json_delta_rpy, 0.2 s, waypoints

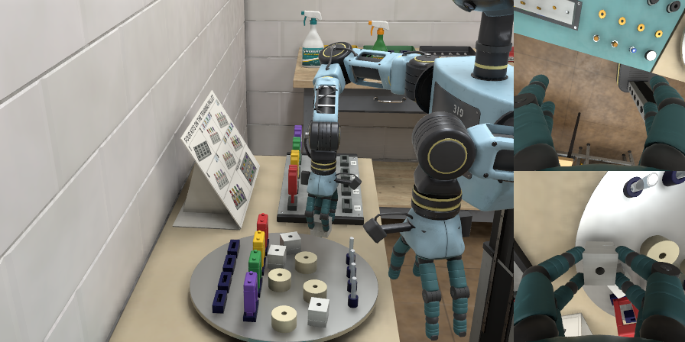R 324 -201 100, 0 0 -100, 50 86 0, 32, tips 19 -23 131, 19 25 131, -19 25 131, -19 -24 131. L 359 443 338, 0 0 -100, 0 -100 0, 112, tips 19 66 131, 19 -66 131, -19 -66 131, -19 66 131. Base. Camera 688 1088 843, -14 -90 -42, -99 16 -2

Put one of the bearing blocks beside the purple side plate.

{"right": {"position": {"x": 9.4, "y": -59.2, "z": 17.0}, "rotation": {"roll": -0.5, "pitch": 0.9, "yaw": 1.2}, "grip": 0.16, "thumb": {"thumb_x": 0.0, "thumb_y": 13.6, "thumb_z": -3.8}, "index": {"index_x": 0.0, "index_y": -21.4, "index_z": -6.9}, "middle": {"middle_x": 0.0, "middle_y": -20.3, "middle_z": -6.8}, "ring": {"ring_x": 0.0, "ring_y": 18.7, "ring_z": -5.7}}, "left": {"position": {"x": -0.2, "y": -0.1, "z": 0.1}, "rotation": {"roll": 0.1, "pitch": 0.0, "yaw": 0.0}}}
